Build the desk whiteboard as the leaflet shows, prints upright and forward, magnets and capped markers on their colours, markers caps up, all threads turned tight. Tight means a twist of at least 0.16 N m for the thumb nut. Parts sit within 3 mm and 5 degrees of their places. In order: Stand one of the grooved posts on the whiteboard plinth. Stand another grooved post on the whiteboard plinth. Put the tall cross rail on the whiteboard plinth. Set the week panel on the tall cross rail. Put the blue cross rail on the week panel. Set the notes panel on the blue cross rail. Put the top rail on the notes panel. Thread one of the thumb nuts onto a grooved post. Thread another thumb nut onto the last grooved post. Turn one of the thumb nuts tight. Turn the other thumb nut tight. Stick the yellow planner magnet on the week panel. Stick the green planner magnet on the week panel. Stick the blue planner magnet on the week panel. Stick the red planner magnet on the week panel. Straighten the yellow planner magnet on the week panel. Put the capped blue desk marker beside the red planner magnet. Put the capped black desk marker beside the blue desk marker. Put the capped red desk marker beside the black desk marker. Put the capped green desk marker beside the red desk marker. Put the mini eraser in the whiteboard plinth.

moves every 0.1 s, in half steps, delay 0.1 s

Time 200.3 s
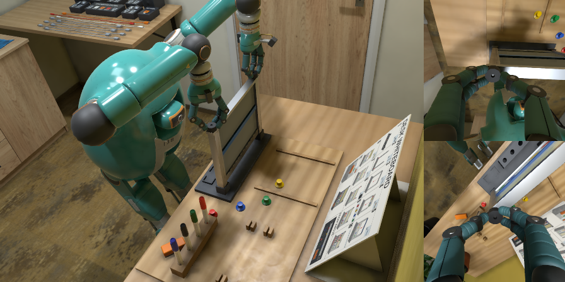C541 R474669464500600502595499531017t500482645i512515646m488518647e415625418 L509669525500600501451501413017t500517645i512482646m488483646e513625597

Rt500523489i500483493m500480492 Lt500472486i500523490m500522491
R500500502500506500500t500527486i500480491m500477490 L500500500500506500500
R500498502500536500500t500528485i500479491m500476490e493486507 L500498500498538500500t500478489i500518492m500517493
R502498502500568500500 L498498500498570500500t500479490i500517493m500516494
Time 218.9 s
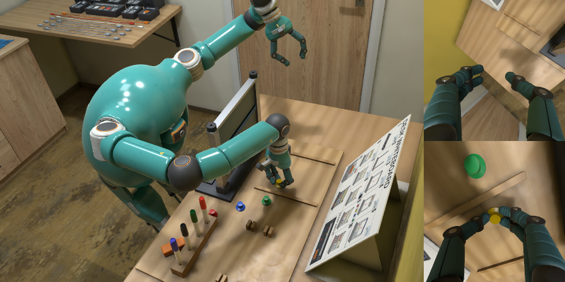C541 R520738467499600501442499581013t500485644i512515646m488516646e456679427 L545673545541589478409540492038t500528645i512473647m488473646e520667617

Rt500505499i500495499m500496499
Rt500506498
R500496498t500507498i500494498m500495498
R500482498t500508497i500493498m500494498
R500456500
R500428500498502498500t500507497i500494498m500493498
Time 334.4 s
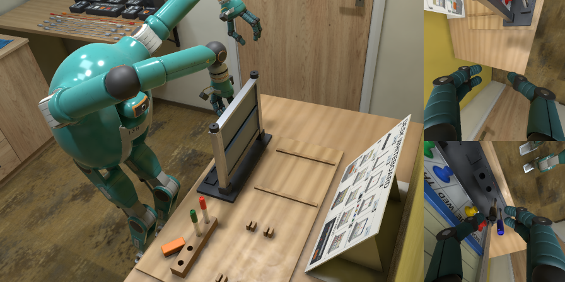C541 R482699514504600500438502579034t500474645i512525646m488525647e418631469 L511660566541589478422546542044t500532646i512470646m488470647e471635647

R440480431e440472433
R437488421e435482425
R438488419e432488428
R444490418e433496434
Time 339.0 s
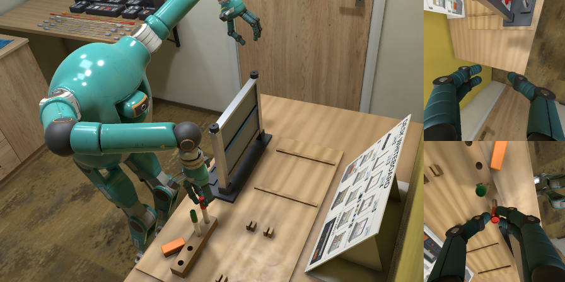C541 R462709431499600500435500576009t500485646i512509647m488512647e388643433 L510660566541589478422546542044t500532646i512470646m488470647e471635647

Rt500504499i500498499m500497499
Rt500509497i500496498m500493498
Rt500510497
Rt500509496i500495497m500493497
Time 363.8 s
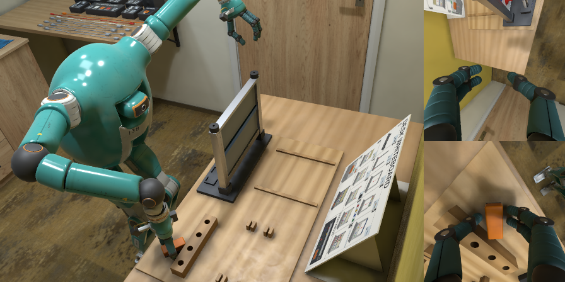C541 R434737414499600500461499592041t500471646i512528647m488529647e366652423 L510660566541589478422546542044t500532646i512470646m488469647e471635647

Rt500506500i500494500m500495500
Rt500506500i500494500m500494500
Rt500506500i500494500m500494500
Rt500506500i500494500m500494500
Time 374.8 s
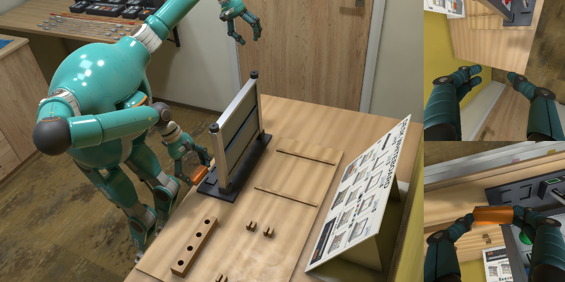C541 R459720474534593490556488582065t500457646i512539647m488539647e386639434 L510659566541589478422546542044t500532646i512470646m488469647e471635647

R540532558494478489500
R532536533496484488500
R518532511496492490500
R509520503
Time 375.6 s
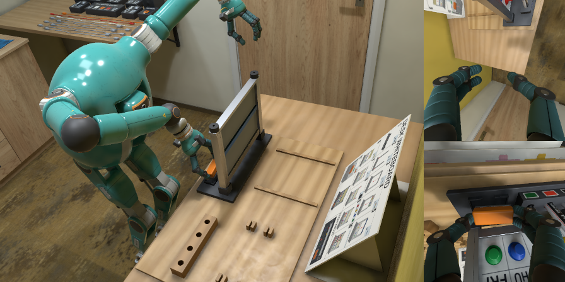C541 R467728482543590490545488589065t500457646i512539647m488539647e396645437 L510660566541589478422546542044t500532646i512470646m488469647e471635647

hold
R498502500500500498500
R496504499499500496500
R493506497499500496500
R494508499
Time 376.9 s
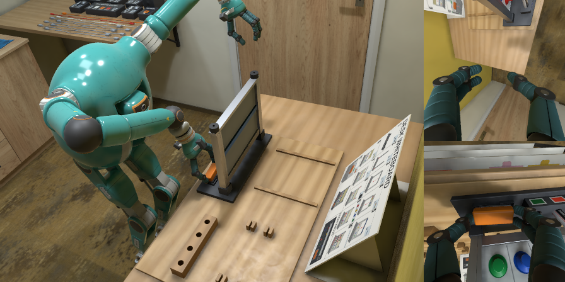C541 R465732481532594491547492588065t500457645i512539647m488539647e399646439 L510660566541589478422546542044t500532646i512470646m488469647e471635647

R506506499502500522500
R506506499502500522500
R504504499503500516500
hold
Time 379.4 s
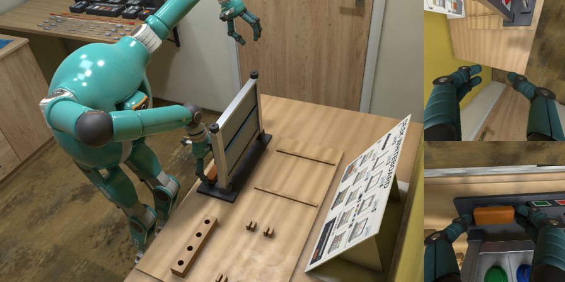C541 R466732481514599494549499587079t500451645i512548647m488547647e404645442 L510660566541589478422546542044t500532646i512470646m488469647e471635647

R483448509i500499500
R474434514
R463430520
R457432525
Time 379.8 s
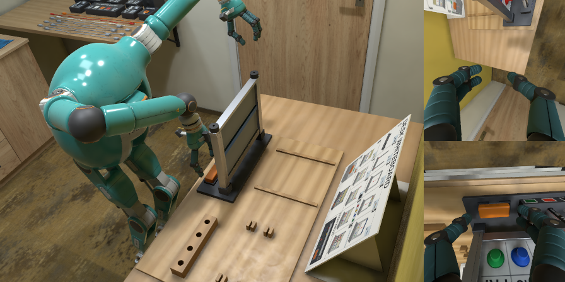C541 R462720484514599494549499587079t500451645i512547647m488547647e398638441 L510660566541589478422546542044t500532646i512470646m488469647e471635647

R459440525500500500500e470458501
R467452520
R476470512
R487484506
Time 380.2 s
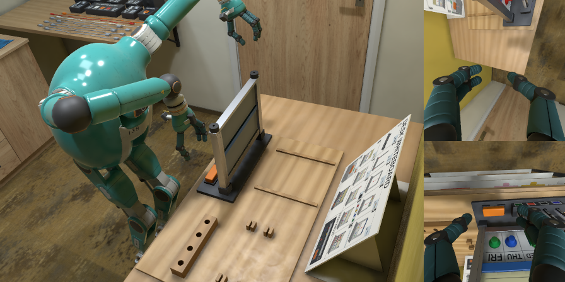C541 R453708488515599493549499587079t500451645i512547647m488547647e393631441 L510660566541589478422546542044t500532646i512470646m488469647e471635647

hold
hold
hold
hold
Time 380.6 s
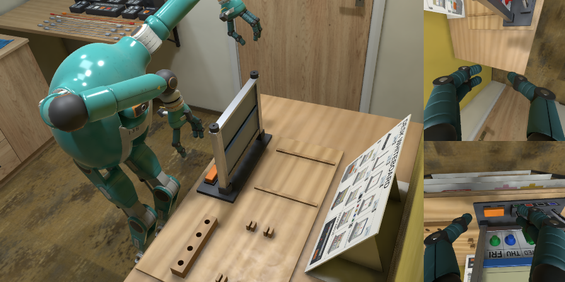C541 R452707489514599493549499587079t500451645i512547647m488547647e393631441 L510660566541589478422546542044t500532646i512470646m488469647e471635647

hold
hold
hold
hold
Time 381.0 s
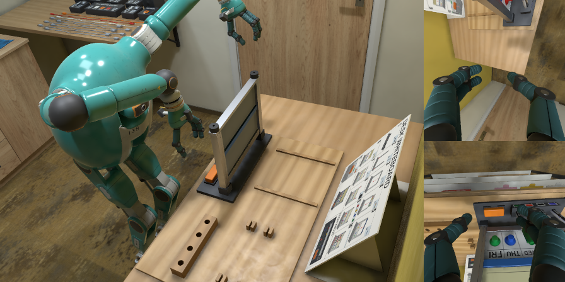C541 R452707489514599493549499587079t500451645i512547647m488547647e393631441 L510660566541589478422546542044t500532646i512470646m488469647e471635647

hold
hold
hold
hold
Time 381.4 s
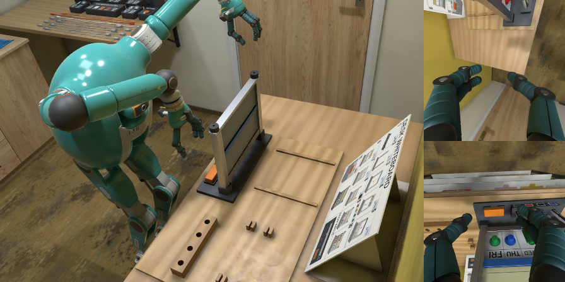C541 R452707489514599493549499587079t500451645i512547647m488547647e393631441 L510660566541589478422546542044t500532646i512470646m488469647e471635647

done
